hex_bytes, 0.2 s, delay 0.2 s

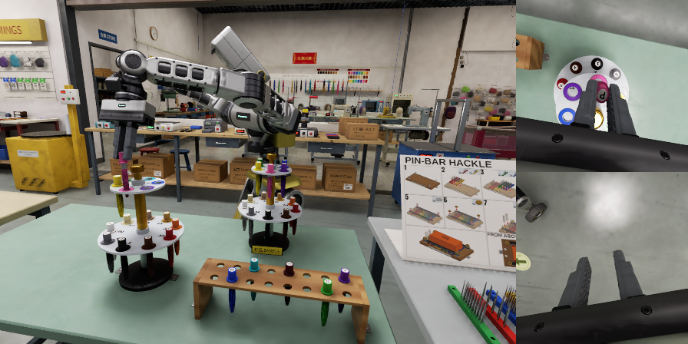R -636 58 1375, 0 100 0, -99 0 -12, 29. L -306 130 617, -7 94 -34, -98 0 20, 13. Base. Camera 477, 1 26 97, 100 -2 0

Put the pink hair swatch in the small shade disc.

800800800800800800BD779C7FE9107F87F67FEE2C800800800
